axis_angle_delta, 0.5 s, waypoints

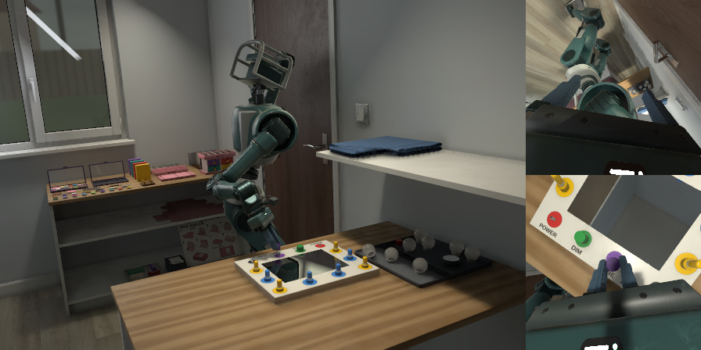R -32 -573 62, 43 -24 -87, -47 -88 1, 22. L 101 362 418, 14 -57 -81, 84 -37 40, 110. Base. Camera -270 -2020 618, 14 97 -21, 99 -15 -6

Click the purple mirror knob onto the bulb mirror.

right position: 0.8 -0.4 -2.2; rotation: -0.84 -0.36 -0.40 0.1; gripper: 1.0
left position: 0.0 0.0 0.0
base: 0.0 0.0 0.0
